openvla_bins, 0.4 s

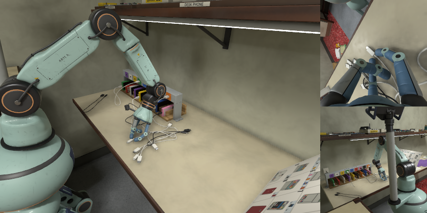R -126 145 846, -42 91 -4, 52 28 80, 24, tips 0 29 103, 15 4 146, -15 4 145. Base. Camera 536, 1 -89 -46

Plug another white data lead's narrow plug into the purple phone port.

128 129 129 128 128 128 69 128 128 128 128 139 129 127 139 130 128 128 128
